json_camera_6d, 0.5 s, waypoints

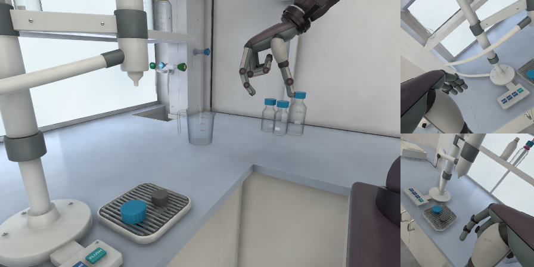R 133 -98 538, -9 98 20, -97 -13 22, 55, tips 15 -27 136, 21 55 141, 5 31 67, -9 29 61, -21 30 56. L -175 -59 105, 0 95 31, 85 17 -50, 114, tips 15 24 137, 21 -109 141, 4 -109 141, -13 -110 136, -28 -111 118. Camera 358, 0 -95 -31
{"right": {"position": [0.133, -0.098, 0.538], "rotation": [-0.241, 0.173, -0.955, -0.966, -0.134, 0.220], "gripper": 0.055, "thumb": [0.015, -0.027, 0.136], "index": [0.021, 0.055, 0.141], "middle": [0.005, 0.031, 0.067], "ring": [-0.009, 0.029, 0.061], "little": [-0.021, 0.030, 0.056]}, "left": {"position": [-0.175, -0.059, 0.105], "rotation": [0.533, -0.264, 0.804, 0.846, 0.171, -0.505], "gripper": 0.114, "thumb": [0.015, 0.024, 0.137], "index": [0.021, -0.109, 0.141], "middle": [0.004, -0.109, 0.141], "ring": [-0.013, -0.110, 0.136], "little": [-0.028, -0.111, 0.118]}}

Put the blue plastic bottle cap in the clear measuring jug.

{"right": {"position": [0.039, -0.009, 0.518], "rotation": [-0.037, 0.101, -0.994, -0.989, -0.145, 0.023], "gripper": 0.055, "thumb": [0.015, -0.027, 0.136], "index": [0.021, 0.055, 0.140], "middle": [0.005, 0.031, 0.067], "ring": [-0.009, 0.029, 0.062], "little": [-0.021, 0.030, 0.056]}, "left": {"position": [-0.175, -0.059, 0.105], "rotation": [0.533, -0.264, 0.804, 0.846, 0.171, -0.505], "gripper": 0.114, "thumb": [0.015, 0.024, 0.137], "index": [0.021, -0.109, 0.141], "middle": [0.004, -0.109, 0.141], "ring": [-0.013, -0.110, 0.136], "little": [-0.028, -0.111, 0.118]}}
